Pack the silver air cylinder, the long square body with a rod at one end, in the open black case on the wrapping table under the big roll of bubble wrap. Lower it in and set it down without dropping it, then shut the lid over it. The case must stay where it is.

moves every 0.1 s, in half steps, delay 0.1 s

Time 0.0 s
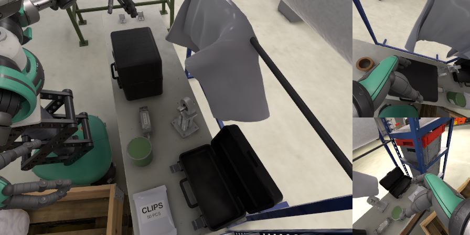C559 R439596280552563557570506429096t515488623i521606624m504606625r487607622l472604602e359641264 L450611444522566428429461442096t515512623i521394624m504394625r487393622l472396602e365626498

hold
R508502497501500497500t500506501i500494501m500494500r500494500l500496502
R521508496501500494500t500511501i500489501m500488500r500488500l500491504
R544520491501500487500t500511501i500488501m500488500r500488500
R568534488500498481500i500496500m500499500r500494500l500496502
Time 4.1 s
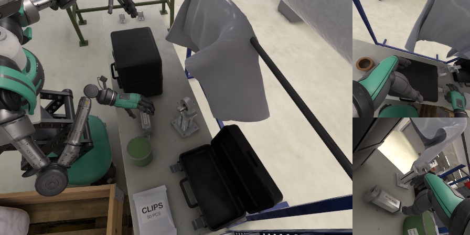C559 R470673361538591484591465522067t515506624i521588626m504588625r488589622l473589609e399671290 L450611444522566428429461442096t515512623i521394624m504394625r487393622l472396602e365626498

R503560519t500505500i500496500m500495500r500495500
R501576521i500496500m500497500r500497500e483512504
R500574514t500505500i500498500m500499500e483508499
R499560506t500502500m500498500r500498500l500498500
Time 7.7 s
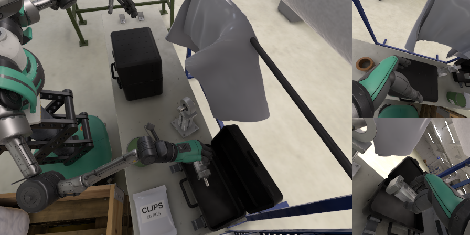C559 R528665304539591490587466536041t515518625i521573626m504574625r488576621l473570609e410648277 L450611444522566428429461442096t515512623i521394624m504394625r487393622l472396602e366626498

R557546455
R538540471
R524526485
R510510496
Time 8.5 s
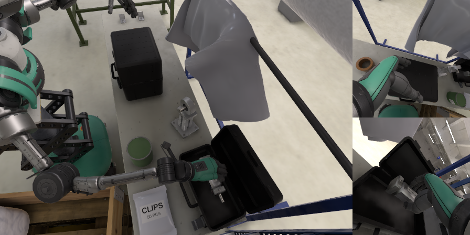C559 R539675297540591490587466536041t515518625i521573626m504574625r488576621l473570609e416649283 L450611444522566428429461442096t515512623i521394624m504394625r487393622l472396602e366626498

R500512500
R500532500
R503554501
R503564501
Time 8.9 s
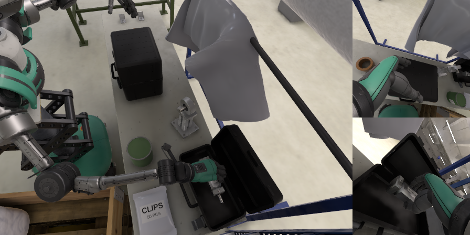C559 R539682297540591490587466536041t515518625i521573626m504574625r488576621l473570609e416652284 L450611444522566428429461442096t515512623i521394624m504394625r487393622l472396602e366626498

R502556499
R500542500
R498524501
R498514501
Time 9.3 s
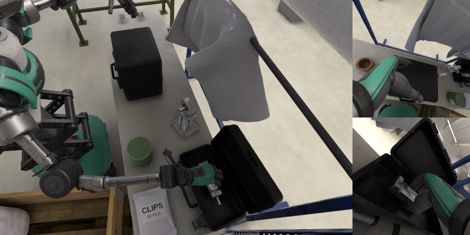C559 R540692297540591490587466536041t515518625i521573626m504574625r488576622l473570609e416655287 L450611444522566428429461442096t515512623i521394624m504394625r487393622l472396602e366626498

hold
R497502499
R497502499
hold
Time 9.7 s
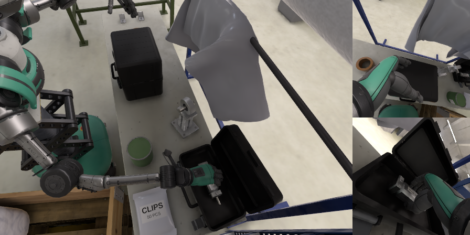C559 R540693297540591490587466536041t514518624i521573626m504575625r488577622l473570609e416655287 L450611444522566428429461442096t515512623i521394624m504394625r487393622l472396602e365626498

R499504498t500524494i499489497m501493498r500497500
R499502498t500508499i500496500m500497500r500499500
R498500501t500499500i501500500m499500500r500500499l500501500
R500498500t500498500i500501500m500501500r500501500l500502500
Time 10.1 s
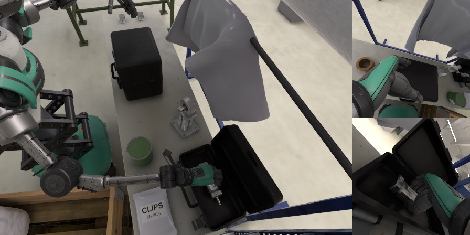C559 R539693297540591490587466536043t514517624i521575626m504576626r488578622l473570609e416655287 L450611444522566428429461442096t515512623i521394624m504394625r487393622l472396602e365626498

R500494500t500498500i500501500m500501500r500501500l500503500
R500480500t500498500i500502500m500502500r500502500l500503500
R499462498t500495500i500505500m500505500r500505500l500507500
R497438499503500493500t501494500i500507500m500508500r500507500l500510500
